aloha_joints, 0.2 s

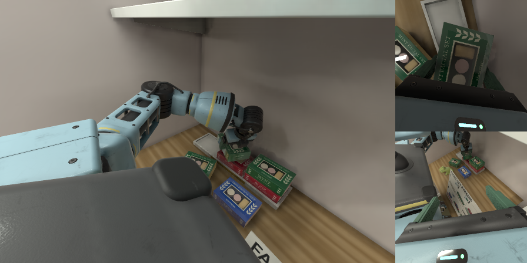R joints 91 72 -1 131 -40 86 4, 247 -234 490, 22 78 -58, 96 -26 1, 110. L joints 109 58 -99 98 -117 89 114, 526 435 103, 13 41 -90, 95 -32 -1, 96. Torso joints 449. Base. Head 59 37. Camera 133 75 558, 41 69 -60, 86 -51 0
[1.903, 1.016, -1.735, 1.709, -2.033, 1.560, 1.990, 0.87, 1.585, 1.251, -0.024, 2.281, -0.705, 1.509, 0.070, 1.00, 0.449, 0.000, 0.000, 0.000, 1.037, 0.640]

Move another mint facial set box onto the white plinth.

[1.903, 1.119, -1.741, 1.798, -2.087, 1.441, 1.739, 0.76, 1.584, 1.252, -0.023, 2.282, -0.705, 1.509, 0.069, 1.00, 0.449, 0.000, 0.000, 0.000, 1.037, 0.640]
